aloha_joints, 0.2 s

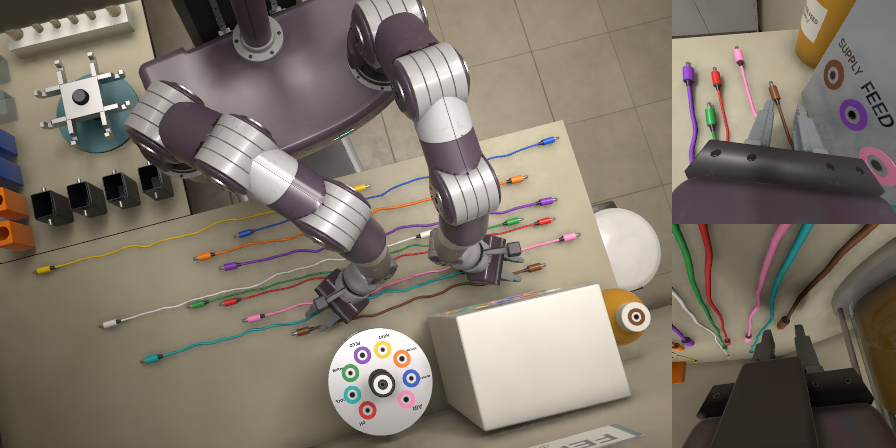R joints -35 62 29 78 -62 46 -17, 429 -108 51, 21 -63 -75, 95 32 -1, 31. L joints -3 58 38 79 -118 48 -5, 507 310 58, 45 63 -64, 82 -57 1, 30. Torso joints 792. Base. Camera 438 -78 1343, -13 6 -99, 41 91 0
[-0.059, 1.007, 0.672, 1.376, -2.064, 0.840, -0.085, 0.32, -0.603, 1.074, 0.498, 1.355, -1.079, 0.810, -0.300, 0.33, 0.792, 0.000, 0.000, 0.000]

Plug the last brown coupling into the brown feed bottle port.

[-0.060, 1.008, 0.671, 1.376, -2.062, 0.840, -0.087, 0.32, -0.549, 1.099, 0.511, 1.333, -1.140, 0.793, -0.288, 0.33, 0.792, 0.000, 0.000, 0.000]
